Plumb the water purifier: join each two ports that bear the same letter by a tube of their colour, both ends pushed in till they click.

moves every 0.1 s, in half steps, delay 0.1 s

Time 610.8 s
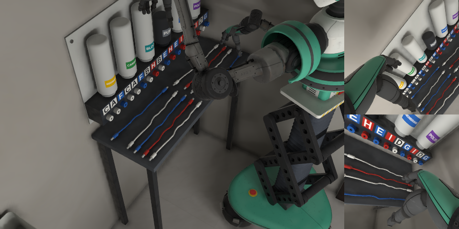C547 R563765601500600499442500581096t515488623i521606624m504606625r487607622l472604602e652758581 L489674528499600500558501418096t515512623i521394624m504394625r487393622l472396602e528689459

hold
R500506500e504500525 L500506500
R500520500e506506553 L500520503e498522504
R501540502e505526549 L500540503e493544508
R500552503e501544524 L498550504e491560512
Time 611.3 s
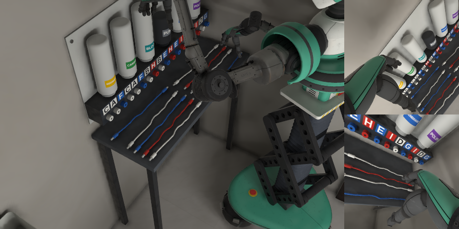C547 R563767601500600500442500581096t515488623i521606624m504606625r487607622l472604602e653758586 L489677528499600500558501418096t515512623i521394624m504394625r487393622l472396602e528691459

R498550501e498552507 L498550501e491562515
R500540500e495550504 L500540497e491554515
R502524499e492540503 L502526496e493538511
R502506499 L503506498e492516506
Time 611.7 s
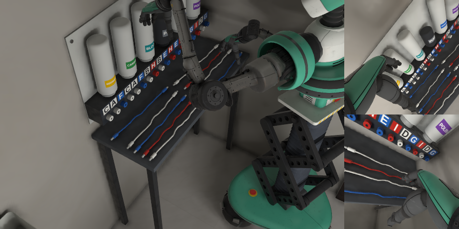C547 R563777602500600499442501581096t515488623i521606624m504606625r487607622l472604602e653768589 L489687528499600500558500418096t515512623i521394624m504394625r487393622l472396602e526703462

Le500502503
hold
hold
hold
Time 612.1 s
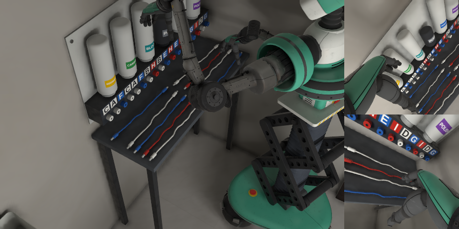C547 R563777601500600499442500581096t515488623i521606624m504606625r487607622l472604602e652770589 L489686528499600500558501418096t515512623i521394624m504394625r487393622l472396602e525705463

hold
B500503502
B500509506
B499516511
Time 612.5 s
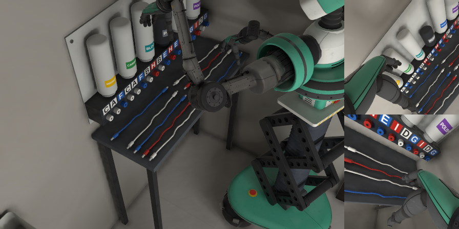C547 R563777601500600499442500581096t515488623i521606624m504606625r487607622l472604602e652770589 L489686528499600500558501418096t515512623i521394624m504394625r487393622l472396602e525705462

B499524516
B498531521
B498538526
B497543529
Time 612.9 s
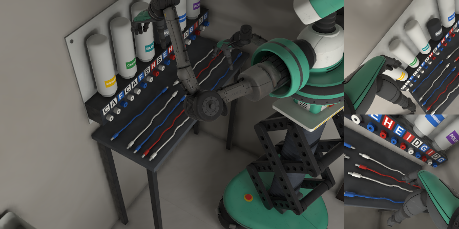C547 R551777591500600499438500578096t515488623i521606624m504606625r487607622l472604602e643770584 L481686514499600500562501421096t515512623i521394624m504394625r487393622l472396602e521705452

B497548532
B497551535
B496553537
B496554537
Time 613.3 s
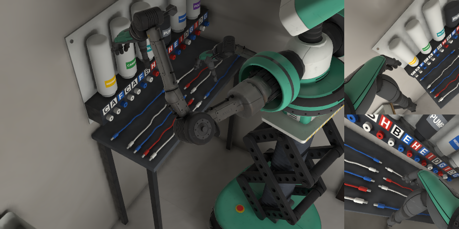C547 R530777570500600499431500572096t515488623i521606624m504606625r487607622l472604602e623770572 L468687487499600500569501427096t515512623i521394624m504394625r487393622l472396602e514705430

B496555537
B496554537
B496552536
B497549533
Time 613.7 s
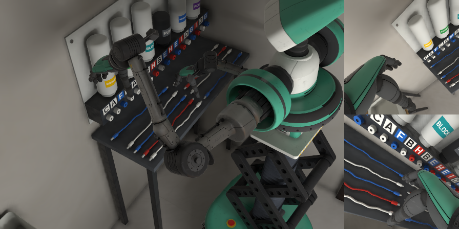C547 R509777544500600499424501565096t515488623i521606624m504606625r487607622l472604602e601770556 L456687455499600500576501435096t515512623i521394624m504394625r487393622l472396602e507705403

B498544530
B498539527
L504498505 B498533523
B498526518
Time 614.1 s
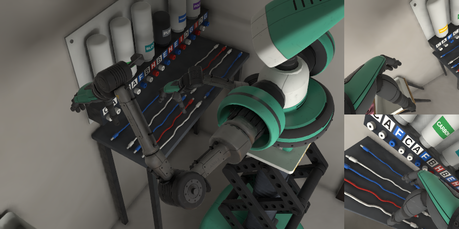C547 R495777522500600500419500558096t515488623i521606624m504606625r487607622l472604602e585770541 L448687428499600500581501441096t515512623i521394624m504394625r487393622l472396602e504705381

B499519512
B500511507
hold
hold
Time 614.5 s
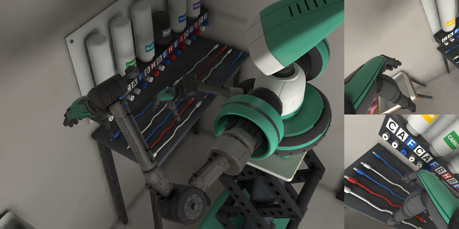C547 R490777513500600500417500556096t515488623i521606624m504606625r487607622l472604602e577770534 L446687418499600500583501444096t515512623i521394624m504394625r487393622l472396602e503705370

hold
hold
hold
hold
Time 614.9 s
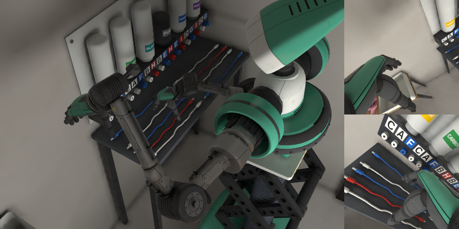C547 R490777514500600499417500556096t515488623i521606624m504606625r487607622l472604602e577770534 L447687419499600500583501444096t515512623i521394624m504394625r487393622l472396602e504705370

hold
hold
hold
hold
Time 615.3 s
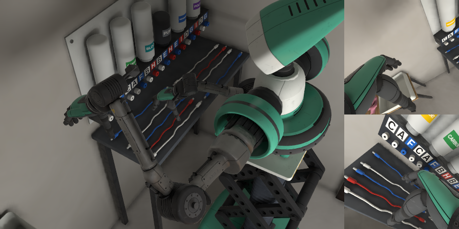C547 R490777514500600499417500556096t515488623i521606624m504606625r487607622l472604602e577770534 L447687419499600500583501444096t515512623i521394624m504394625r487393622l472396602e504705370

Ri501500500m501500500r500484501l500495502
Ri502500500r500456492l502471507
Ri502500500m502500500r502438465l506442491
Rr503453448l507442463
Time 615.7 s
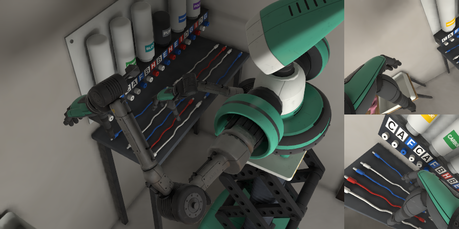C547 R490777514500600499417500556096t515488623i522605624m505606625r487574619l473585608e577770534 L447687419499600500583501444096t515512623i521394624m504394625r487393622l472396602e504705370

Rr502479458l505468455
Rl501493467
hold
Rr500500498
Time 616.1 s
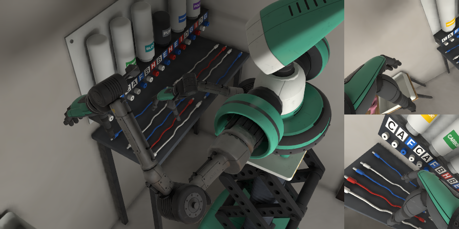C547 R490777514500600499417500556096t515488623i523606624m506606625r490540570l479539563e577770534 L447687419499600500583501444096t515512623i521394624m504394625r487393622l472396602e504705370

R506500508r500500498l500500498
R521500530497500500500r500500498e524512504
R545502564496502498500r500500498e551522506
R572502599498504497500e576530506
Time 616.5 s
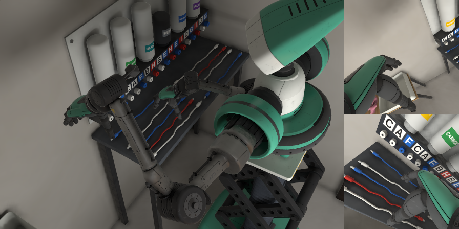C547 R492777517500600498417501556096t515488623i523606624m506606625r490540568l478539560e579771534 L447687419499600500583501444096t515512623i521394624m504394625r487393622l472396602e504705370

R600500625505506496500e599530509
R618496631510506497500r500501499e609526509
R621490622516506495500e605518507
R605486595518504494500e586508506
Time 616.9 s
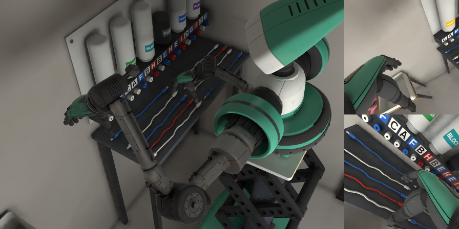C547 R512777542502600501419501559096t515488623i523606624m506606625r490540566l478539560e598777536 L447687419499600500583501444096t515512623i521394624m504394625r487393622l472396602e504705370

R574486562513502495500e558502506
R538492529508500497500e528500503
hold
hold
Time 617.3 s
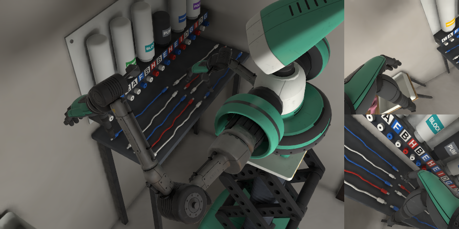C547 R526775553504600509420498560096t515488623i523606624m506606625r490540566l478539560e611778537 L447687419499600500583501444096t515512623i521394624m504394625r487393622l472396602e503705370

hold
R500500500
hold
Lr500504501
Li501500500m501500500r500524499l501512505
Li502500500m502500500r501558481l505543504
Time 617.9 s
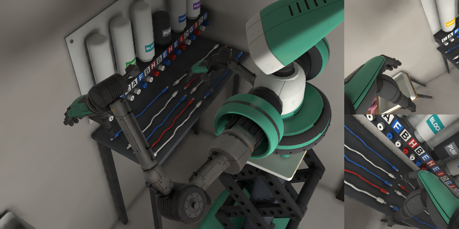C547 R525775553505599509420498560096t515488623i523606624m506606625r490540566l478539560e611778537 L447687419499600500583501444096t515512623i521394624m504394625r487394622l472396602e504705370

Li502500500r502559455l507563480
Lr503538450l505550456
Ll503522458
Lr501501489
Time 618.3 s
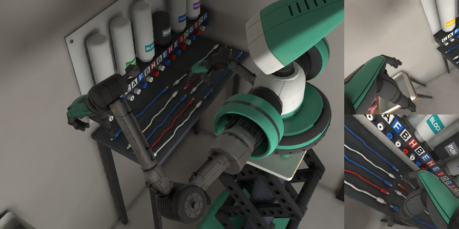C547 R525775553505599509420498560096t515488623i523606624m506606625r490540566l478539560e611778537 L447687419499600500583501444096t515512623i523394624m506394625r489459581l478460585e504705370

Lr500500497l500498493
L500500500r500500498l500499496
L497510502499500498500r500500498l500499497
L488530507496498498500r500499497
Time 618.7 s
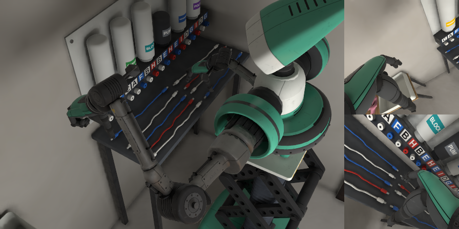C547 R525775553505599509420498560096t515488623i523606624m506606625r490540566l478539560e611778537 L447687419499600500583501444096t515512623i523394624m506394625r490461569l479461561e503705370

L477556516493496495500r500500498
L469584525491496495500r500500499
L466612532487496493500r500500499e483564521
L468636543484498492500e482582529
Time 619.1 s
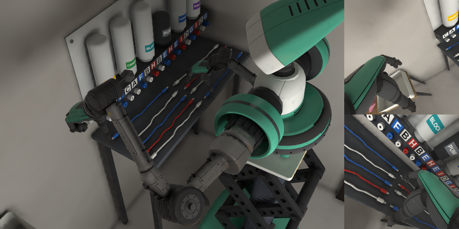C547 R525775553505599509420498560096t515488623i523606624m506606625r490540566l478539560e611778537 L443697421502600496584496446096t515512623i523394624m506394625r490460567l479461560e502710372

L476654554484500492500e487592535
L488664565482502494500e496602541
L506672576482502496500e507610548
L526668589484506500500e519614554
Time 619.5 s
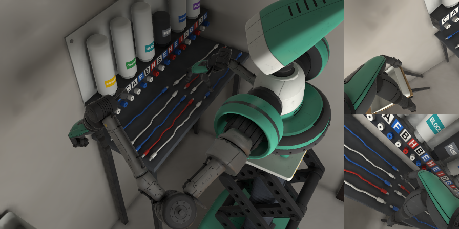C547 R525775553505599509420498560096t515488623i523606624m506606625r490540566l478539560e611778537 L438727431508598485584485447096t515512623i523394624m506394625r490460566l479461560e499728379

L546660598490508503500e533616558
L561642604494510505500e544612562
L575620606498510507500e556606565
L585594606502508509500e565596566
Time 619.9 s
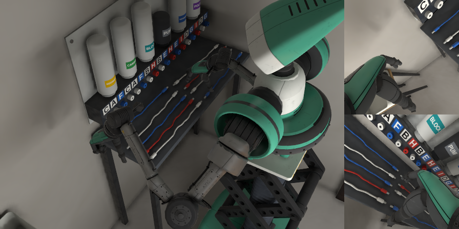C547 R525775553505599509420498560096t515488623i523606624m506606625r490540566l478539560e611778537 L446759450506597476581481445096t515512623i523394624m506394625r490460566l479461560e505751390

L592570601507506509500e572584566
L591546594511504511500e575572563
L585524583515504509500e574558559
L574508569515502509500e569546553
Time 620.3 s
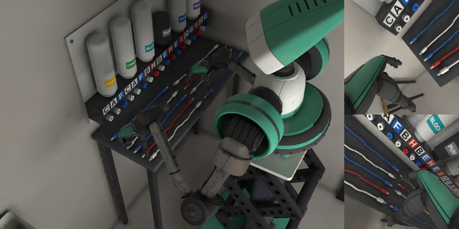C547 R525775553505599509420498560096t515488623i523606624m506606625r490540566l478539560e611778537 L463775470499598480580489441096t515512623i523394624m506394625r490460566l479461560e519769403

L562498556515500506500e561534546
L549492543512498506500e552524538
L536490530511498504500e539516528
L524492517507498502500e526510517
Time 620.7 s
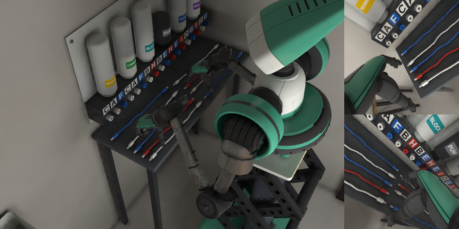C547 R525775553505599509420498560096t515488623i523606624m506606625r490540566l478539560e611778537 L476775483493599489580499440096t515512623i523394624m506394625r490460566l479461560e531776413

R500500500 L512498509
L502498503
hold
hold
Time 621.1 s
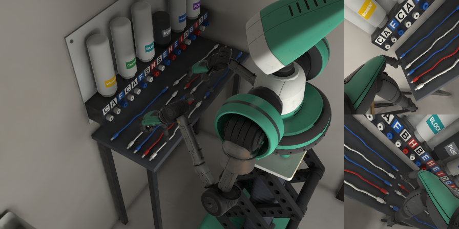C547 R525775553505599509420498560096t515488623i523606624m506606625r490540566l478539560e611778537 L479774485492599492580502440096t515512623i523394624m506394625r490460566l479461560e535777415

R497502502i500498501 L496502501501500502500i500502501
R481514512502500503500t500506501i500491501m500494500 L481514512504500505500t500494501i500509501m500506500
R464530523504500505500t500511501i500486501m500488500 L464532523506498508500t500489501i500514501m500512500
R451562531506500508500t500511501i501488500m500488500 L449562532511498514500t500489501i501512500m500512500
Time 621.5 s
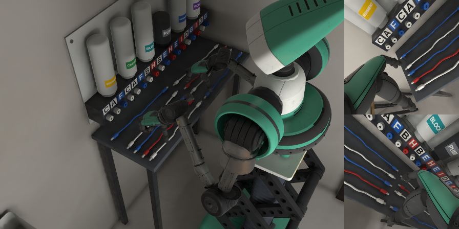C547 R524776554504599510420498560096t515489623i523602625m506605625r490540566l478539560e610778537 L478775486491599493580503440096t515511623i523398625m506395625r490460566l479461560e535777415

R443584537507500509500t500512500i501490500m500488500 L439586535515500519500t500488500i501510500m500512500
R434588539509500511500t500513500i500489500m500488500 L431590539516500520500t500487500i500511500m500512500
R425574544510500513500t500512500i500488500m500488500 L421576544517500522500t500488500i500512500m500512500
R407552553508500514500t500513500i500489500m500488500 L405552554515498519500t500487500i500511500m500512500
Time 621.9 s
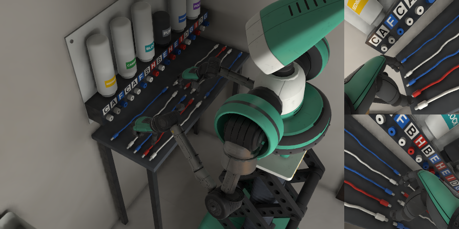C547 R513791561499599514420491559067t515505624i524586626m506589625r490540566l478539560e611778537 L465790493481598501580516442067t515495624i524414626m506411625r490460566l479461560e538778413

R398534562507498512500t500511500i500488500m500488500e434488526 L396534561510500515500t500489500i500512500m500512500
R409518556505498509500t500510500i500488500m500488500e438478544 L408518557507500509500t500490500i500512500m500512500
R432510543505500506500t500509500i500494500m500489500e452478543 L430514544504500505500t500491500i500506500m501511500
R463502524t500509500i500495500m500495500e474486525 L463504524t500491500i500505500m501505500
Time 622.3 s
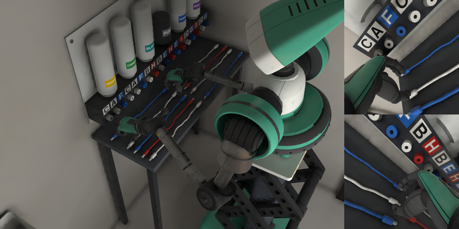C547 R494799572493598519420483558038t515519624i524571626m506573625r490540566l478539560e600775542 L446798505471595508578528444038t515481624i524429626m506427625r490460566l479461560e530777421

Rt500503500m500496500 Lt500497500m500504500
Rt500504500 Lt500496500
Rt500506499i499495499m500495499r500500499l501500499 Lt500494499i499504499m500505499l500500499
Rt500502500i500500499m500499500r500499500l501500500 Lt501485496i499508498m500508497r500500497l500500497
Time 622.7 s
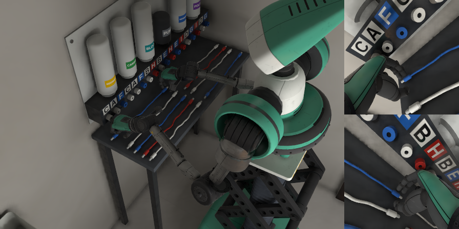C547 R489800575491598520421481558025t515526624i524566626m506567625r490540566l478539560e597774545 L441799508470595509577529444025t515474624i524434626m506434625r490460566l479461560e527776425

R495504504504500505500i500501500r500499500 L492502506509500511500t499500500i500499500m500499500r500499500l501500500
R491508507512500516500r500500501 L480504513522500531500t500504501r500500501l500500501
R486510508516500520500 L475506517527500537500e529506488
R485512510513500520500r500501500 L478506517522500528500m500496501e512502496
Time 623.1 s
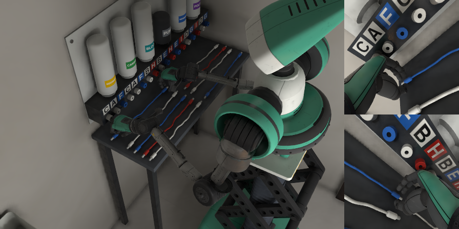C547 R488800576487596523422475557022t515528624i524566625m506565625r490540566l479539559e598774545 L439799509462591515574539446017t515469624i523436625m506437624r490460566l479461559e530777424

R483514511 L481510515m500496501e494498502
R487520510500500500500 L484514512500500500500t500501500m500496501
R489518509495500494500 L487514510494500492500m500497501
R494514505493500491500 L494512505491500489500
